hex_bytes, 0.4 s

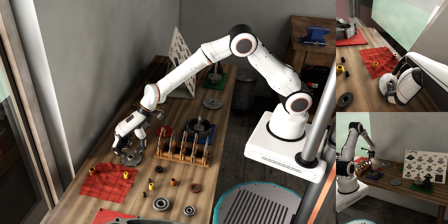R -154 974 1004, 5 98 -22, -94 -3 -34, 19, tips 24 38 155, 24 95 157, 9 61 105, -14 57 94, -30 55 84. Base. Camera 1008, 1 59 81, 100 -1 0

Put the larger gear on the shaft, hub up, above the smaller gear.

79F7EF912800800800DCB800800800800800800800800800800800800800800800800800800
